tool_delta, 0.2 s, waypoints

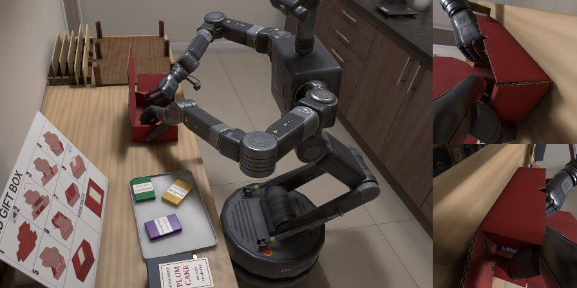R -195 833 1233, -80 60 -9, 12 0 -99, 0, tips 16 40 123, 22 53 126, 4 51 124, -13 49 120, -27 48 109. L -176 826 1050, -62 78 -8, 13 0 -99, 50, tips 15 -18 124, 21 -89 125, 4 -77 125, -13 -75 122, -28 -78 109. Base. Camera 853, 5 63 77, 100 -7 0

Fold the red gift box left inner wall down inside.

R508500506500498500500t503531484i497480490m500495496r500499499l501499500 L501501503499499501495t500501500i500513500m500501500r500500500l501501499
